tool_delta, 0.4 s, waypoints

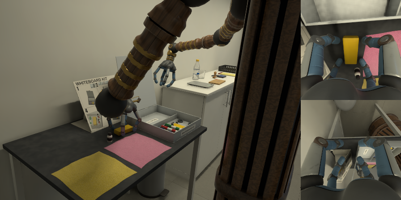R 112 376 1651, -26 91 -32, 14 -29 -95, 69, tips 0 -44 179, 45 0 179, 0 44 179, -44 0 178. L -119 530 1150, 0 100 0, 100 0 3, 95, tips 0 57 179, 57 0 179, 0 -57 179, -57 0 179. Base. Camera 560, 2 30 95, 100 -6 0

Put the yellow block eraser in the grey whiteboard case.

R500500500t500500500i500500500m500500500r500500500 L500500499500500500475t500486500i486500500m500513500r513500500 B500500500
